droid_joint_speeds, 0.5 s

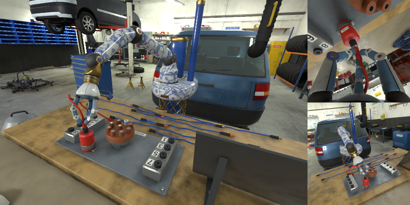R joints 29 59 30 65 -10 31 -45, 770 -102 143, 53 17 -83, 69 49 54, 11, tips 0 -16 146, 10 5 146, -12 8 146. Torso joints 585. Base. Camera 1089 337 432, -84 -37 -39, -42 91 3

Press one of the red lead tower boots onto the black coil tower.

[-0.07, 0.00, -0.09, 0.02, -0.05, -0.07, 0.05, 0.84, 0.000, 0.000, 0.000, 0.000, 0.000, 0.000, 0.000, 0.000, 0.000, 0.000, 0.000, 0.000, 0.000]
